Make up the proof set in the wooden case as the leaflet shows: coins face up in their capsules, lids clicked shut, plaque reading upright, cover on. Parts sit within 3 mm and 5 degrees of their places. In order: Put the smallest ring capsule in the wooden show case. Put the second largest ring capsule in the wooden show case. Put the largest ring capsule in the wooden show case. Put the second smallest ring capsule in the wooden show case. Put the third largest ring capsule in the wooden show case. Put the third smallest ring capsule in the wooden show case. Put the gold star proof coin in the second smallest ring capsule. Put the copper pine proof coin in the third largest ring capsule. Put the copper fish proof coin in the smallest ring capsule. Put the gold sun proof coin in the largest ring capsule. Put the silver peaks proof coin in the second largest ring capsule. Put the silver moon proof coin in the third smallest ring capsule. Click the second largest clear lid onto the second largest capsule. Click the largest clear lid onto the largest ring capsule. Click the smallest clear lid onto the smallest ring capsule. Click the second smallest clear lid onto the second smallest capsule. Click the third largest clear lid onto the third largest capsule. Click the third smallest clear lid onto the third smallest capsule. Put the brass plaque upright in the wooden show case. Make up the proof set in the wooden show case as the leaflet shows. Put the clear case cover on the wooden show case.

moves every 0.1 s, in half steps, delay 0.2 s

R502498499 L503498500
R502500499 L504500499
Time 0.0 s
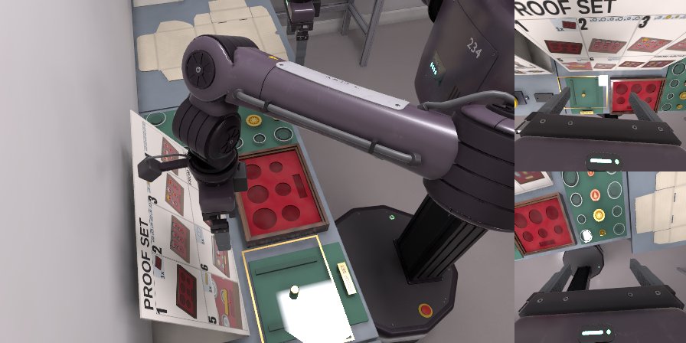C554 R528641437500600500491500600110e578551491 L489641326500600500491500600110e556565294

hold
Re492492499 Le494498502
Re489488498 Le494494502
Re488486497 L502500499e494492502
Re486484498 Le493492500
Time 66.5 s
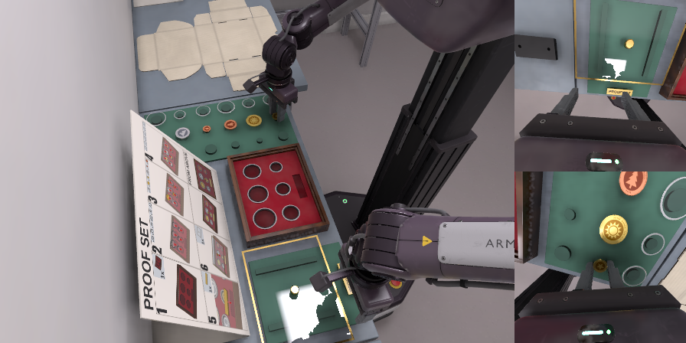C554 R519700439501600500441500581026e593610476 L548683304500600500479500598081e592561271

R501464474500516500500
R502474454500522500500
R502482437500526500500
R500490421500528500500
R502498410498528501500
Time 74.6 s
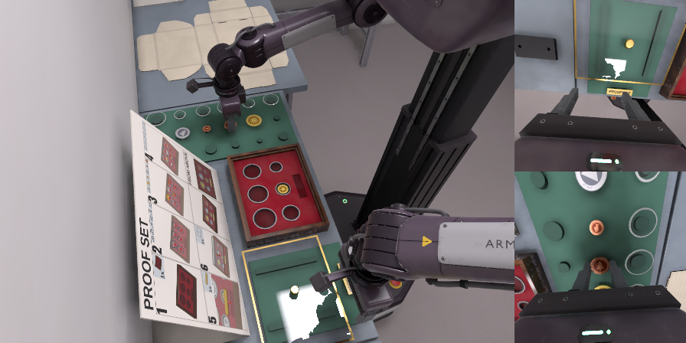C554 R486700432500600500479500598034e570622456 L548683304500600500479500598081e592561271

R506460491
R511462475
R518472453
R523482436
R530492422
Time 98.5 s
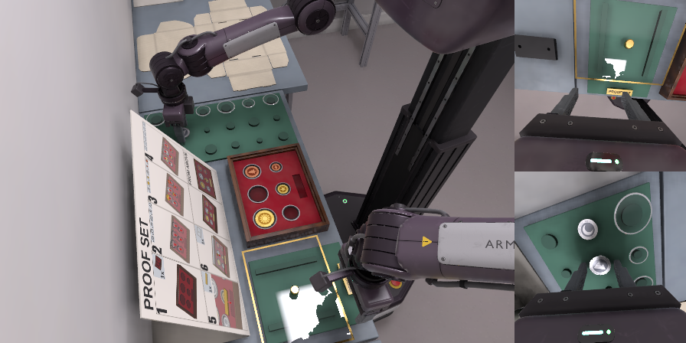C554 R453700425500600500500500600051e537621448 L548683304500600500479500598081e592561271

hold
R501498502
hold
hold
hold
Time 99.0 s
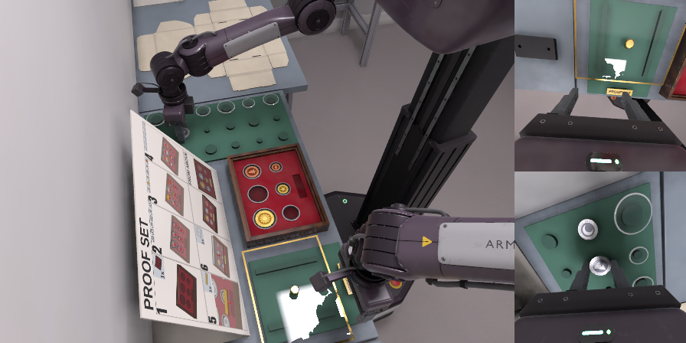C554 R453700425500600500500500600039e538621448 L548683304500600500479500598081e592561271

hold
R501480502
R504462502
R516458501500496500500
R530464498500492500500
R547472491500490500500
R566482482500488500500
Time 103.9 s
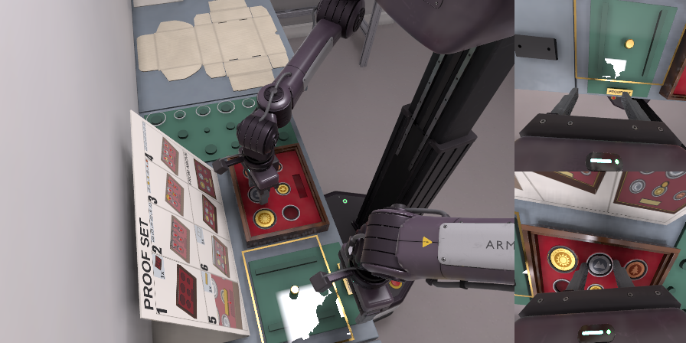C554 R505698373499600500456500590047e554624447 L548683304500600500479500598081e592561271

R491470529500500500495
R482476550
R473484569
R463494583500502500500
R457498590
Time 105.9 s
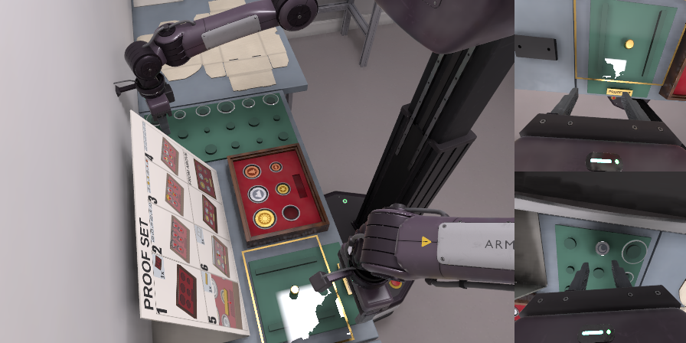C554 R442690422500600500458500591042e525616446 L548683304500600500479500598081e592561271

R498514501
hold
hold
hold
hold
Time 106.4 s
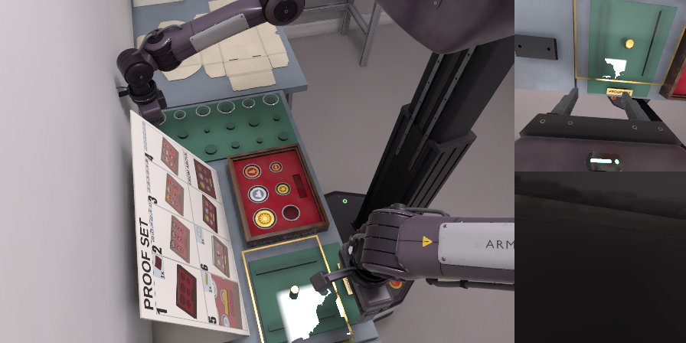C554 R436695422500600500458500591042e519613446 L548682304500600500479500598081e592561271

hold
hold
R503498500
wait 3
R503510500
R504520502
R502520503
R502516503
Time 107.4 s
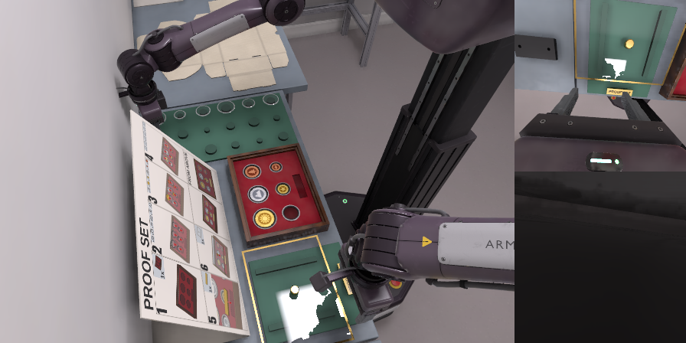C554 R436696421500600500458500591042e519613445 L548683304500600500479500598081e592561271

R504510502
R503504500
hold
R501498502
R501498502499500498480
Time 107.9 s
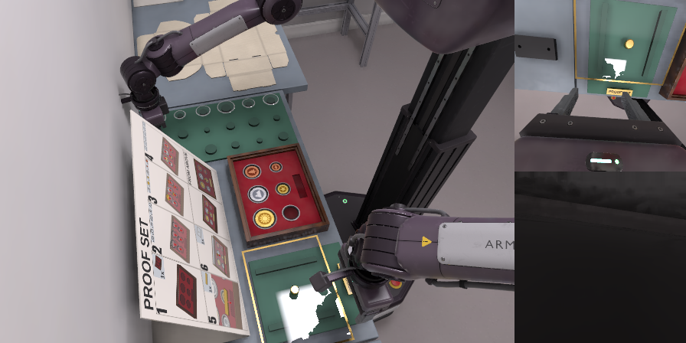C554 R437700422500600500459500591042e518612445 L548683304500600500479500598081e592561271

hold
hold
hold
hold
hold
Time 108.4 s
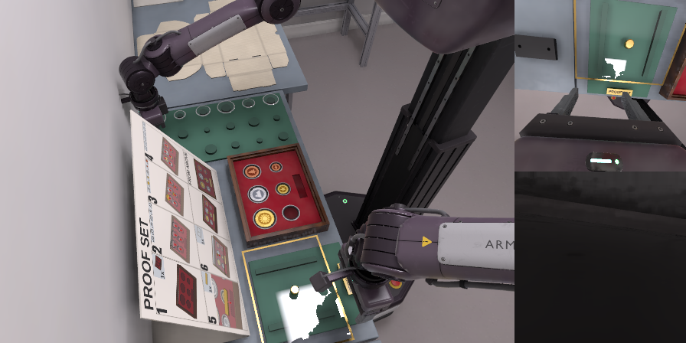C554 R436700421500600500459500591031e517611445 L548683304500600500479500598081e592561271

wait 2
R504480502
R505462504
R514458502500504500500
R531462502500506500500
R553472501500508500500
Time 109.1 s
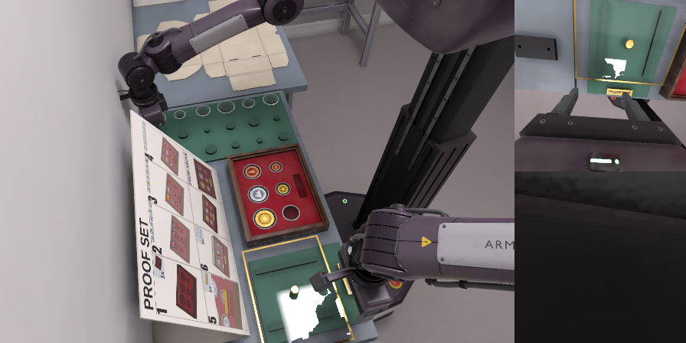C554 R437697422500600500458500591030e519613445 L548683304500600500479500598081e592561271

R573482502500510500500
R591492493500508500500
R599498488500508500500
R602500478500510500500
R601500472499510498500
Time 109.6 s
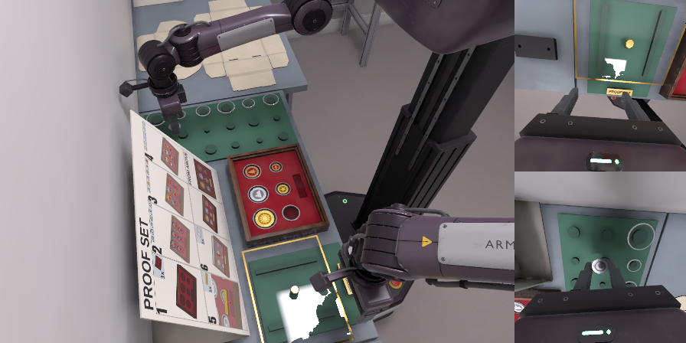C554 R453690421500600500465500594030e538621447 L548683304500600500479500598081e592561271

R596502463499508498500
R592502456500508500500
R590500450500510500500
R586500445499510498500
R582500439499508498500
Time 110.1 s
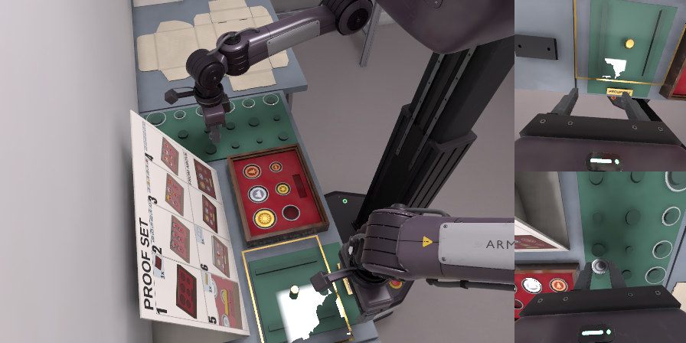C554 R480690412499600500474500596030e560624452 L548683304500600500479499598081e592561271

R577500432500508500500
R572500429500508500500
R568498427499508498500
R566498423499510498500
R562498418500510500500
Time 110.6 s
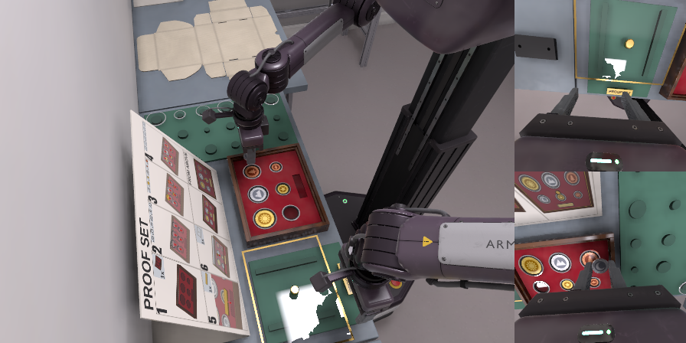C554 R502690393499600500482500598030e565623458 L548683304500600500479500598081e592561271

R558500416500508500500
R554500417497508500500
R547502425497510500500
R538508436498508501500
R527516456500508500500
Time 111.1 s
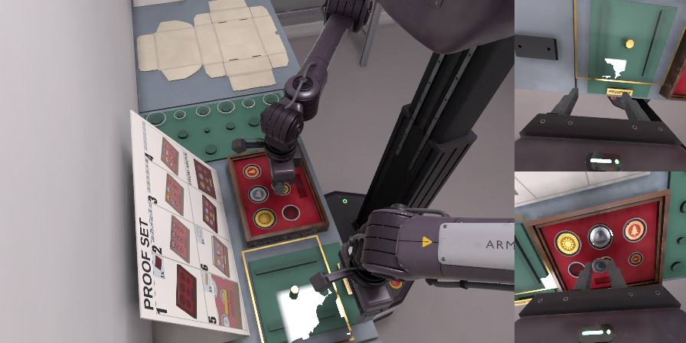C554 R517690373500600501490499600030e559624451 L548683304500600500479500598081e592561271

R516520474499508498500
R507520490497506500500
R503518500498506501500
hold
hold
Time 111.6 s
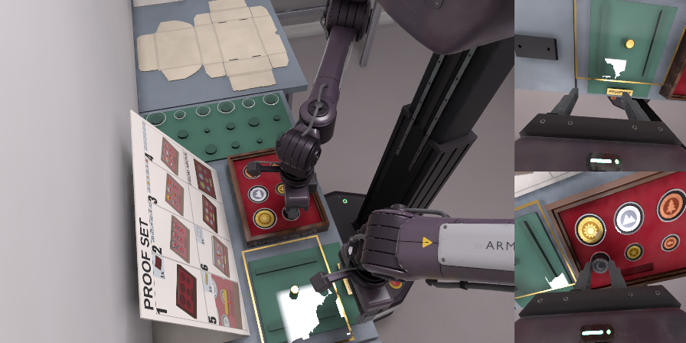C554 R524694359500600500498500600030e558624442 L548683304500600500479500598081e592561271

hold
R501500502
hold
R500504503
R500508503
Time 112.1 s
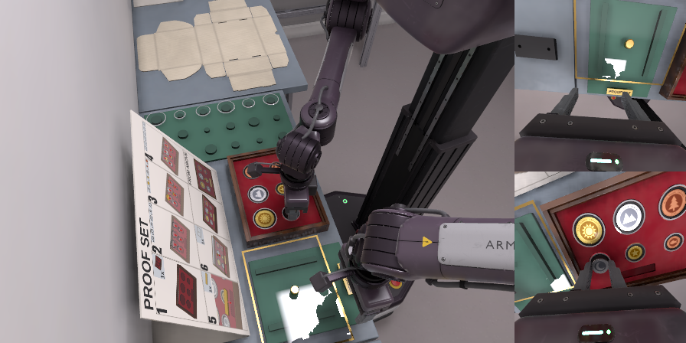C554 R524696359500600500500500600030e558624442 L548683304500600500479500598081e592561271

R500508503
R500506503
R501504502
R501502502500500500510
R501500502500500500507
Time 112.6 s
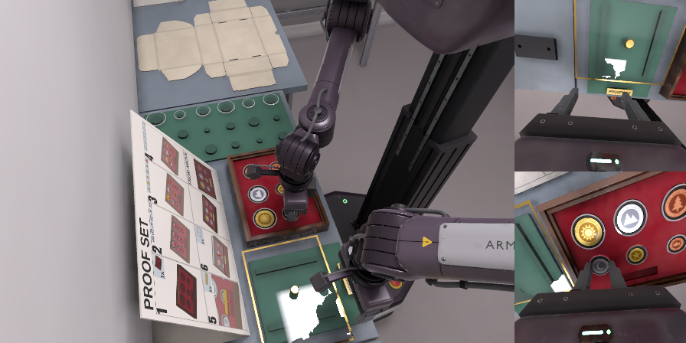C554 R524698359500600500500500600030e558623441 L548683304500600500479500598081e592561271

hold
hold
hold
hold
hold
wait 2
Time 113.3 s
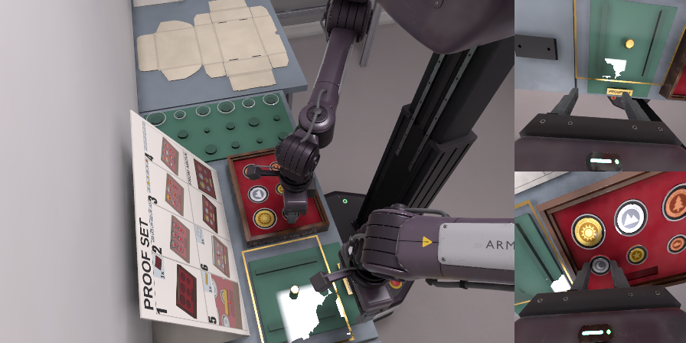C554 R524698359500600500500500600037e558623441 L548683304500600500479500598081e592561271

hold
R502486503
R501470504
R495466513500498500500
R488470528500496500525
R481476548500496500500
R472484564500496500500
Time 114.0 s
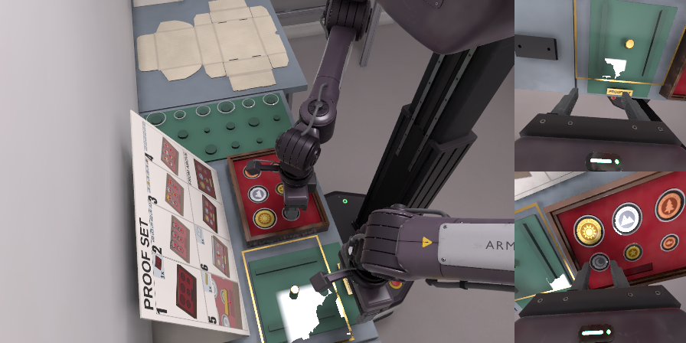C554 R524694359500600500500500600037e558624443 L548683304500600500479500598081e592561271

R466494579500496500500
R463498588500496500500
R461500592500494500500
R459500594500494500500
R461500592500496500500
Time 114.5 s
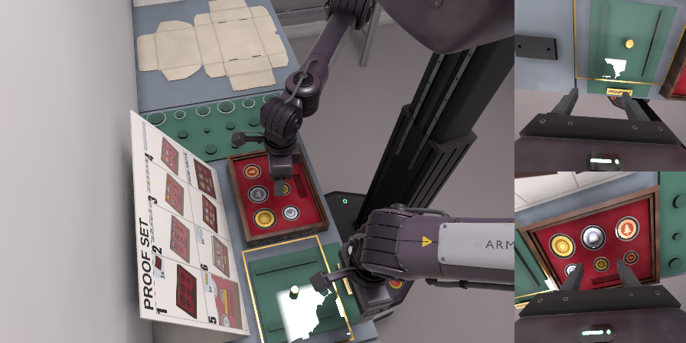C554 R515690378500600500496500600062e562624455 L548683304500600500479500598081e592561271

R461500592500496500500
R458500592500496500500
R459498591501494502500
R461498592501494502500
R459500594502496499500
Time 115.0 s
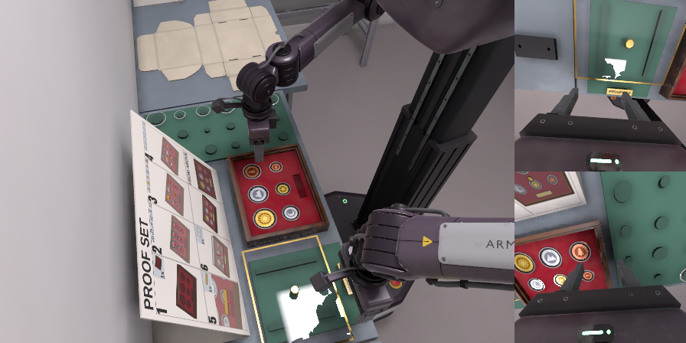C554 R504690404500600499491501600062e573622461 L548683304500600500479500598081e592561271

R461500592502496499500
R459500591501496502500
R461500592501496502500
R461500592500494500500
R464502580500494500500
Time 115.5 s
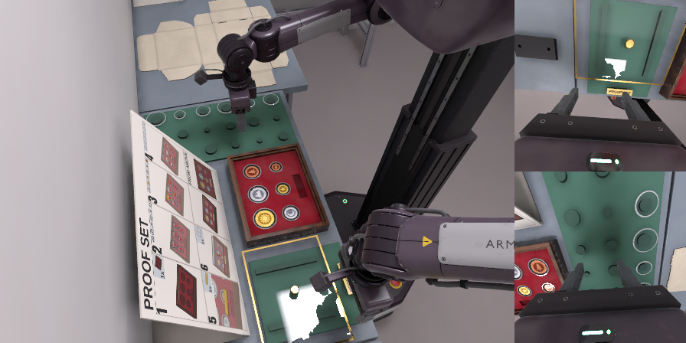C554 R492690429500600500486500599062e578621456 L548683304500600500479500598081e592561271

R469506567500496500500
R481514548501496502500
R488518531501496502500e479502515
R494516516
R499514506500498500500
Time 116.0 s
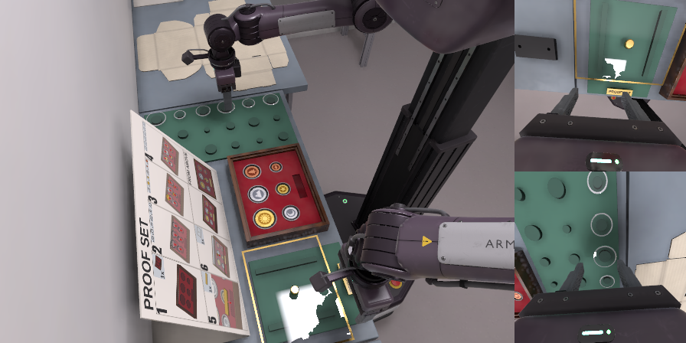C554 R483692448500600499481501598062e572623451 L548683304500600500479500598081e592561271

hold
R501502502
hold
hold
R503510500
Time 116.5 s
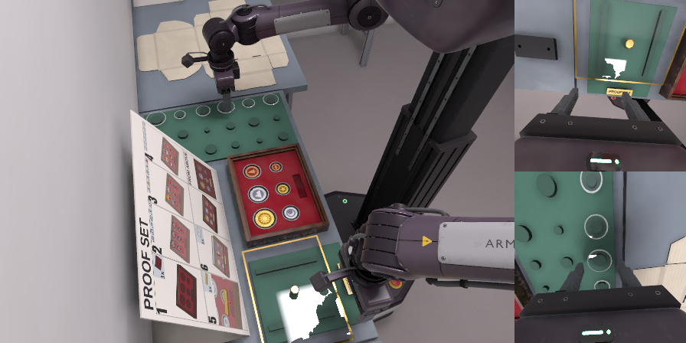C554 R483695450500600500479500598062e570623453 L548683304500600500479500598081e592561271

R503520500
R500520500
R500514500
R501510502
R501506502
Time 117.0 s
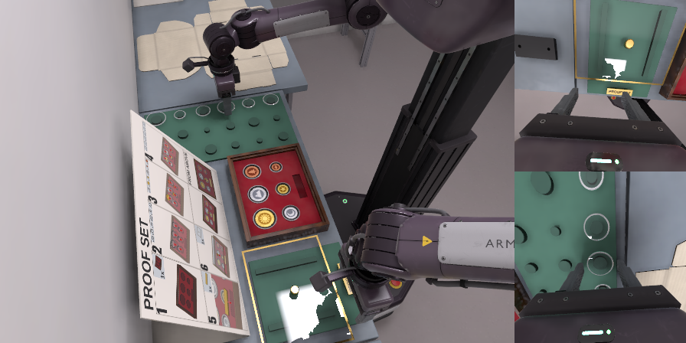C554 R483699450500600500479500598062e570623455 L548683304500600500479500598081e592561271

hold
hold
R501498502500500500480
hold
hold
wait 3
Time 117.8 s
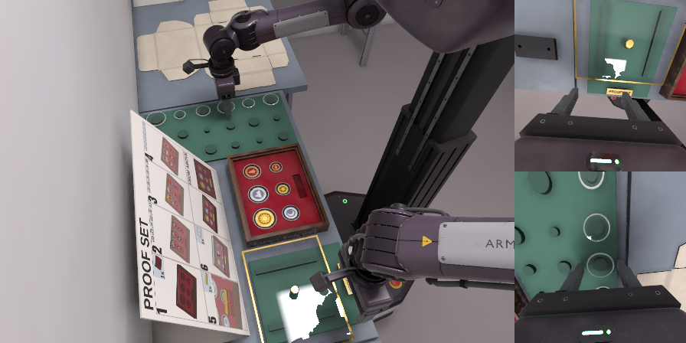C554 R482700450500600500479500598062e569623455 L548683304500600500479500598081e592561271

hold
hold
R502482503
R503466500
R506460488
R510464473
